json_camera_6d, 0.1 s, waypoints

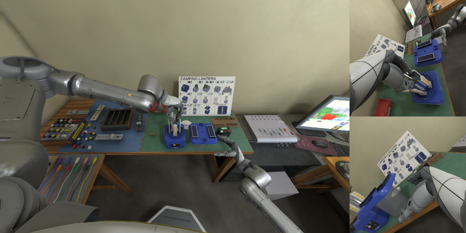R 250 167 683, -89 -17 43, 43 -65 63, 104, tips 9 -11 133, 25 111 135, 7 113 135, -11 113 132. L -1 4 628, -2 69 72, -89 31 -32, 19, tips 16 -33 134, 25 -68 136, 7 -68 135, -11 -43 71. Base. Head 8 46. Camera 681, 0 -69 -72
{"right": {"position": [0.250, 0.167, 0.683], "rotation": [-0.173, -0.745, -0.644, 0.429, -0.646, 0.632], "gripper": 0.104, "thumb": [0.009, -0.011, 0.133], "index": [0.025, 0.111, 0.135], "middle": [0.007, 0.113, 0.135], "ring": [-0.011, 0.113, 0.132]}, "left": {"position": [-0.001, 0.004, 0.628], "rotation": [0.446, 0.651, -0.615, -0.895, 0.309, -0.322], "gripper": 0.019, "thumb": [0.016, -0.033, 0.134], "index": [0.025, -0.068, 0.136], "middle": [0.007, -0.068, 0.135], "ring": [-0.011, -0.043, 0.071]}, "base": [0.000, 0.000, 0.000], "head": [0.138, 0.802]}

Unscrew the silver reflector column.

{"right": {"position": [0.251, 0.167, 0.684], "rotation": [-0.174, -0.745, -0.644, 0.429, -0.646, 0.632], "gripper": 0.103, "thumb": [0.009, -0.011, 0.133], "index": [0.025, 0.112, 0.135], "middle": [0.007, 0.112, 0.135], "ring": [-0.011, 0.113, 0.131]}, "left": {"position": [-0.001, 0.001, 0.629], "rotation": [-0.018, 0.722, -0.691, -1.000, -0.016, 0.009], "gripper": 0.019, "thumb": [0.015, -0.033, 0.134], "index": [0.025, -0.068, 0.136], "middle": [0.007, -0.068, 0.135], "ring": [-0.011, -0.043, 0.071]}, "base": [0.000, 0.001, 0.000], "head": [0.135, 0.806]}
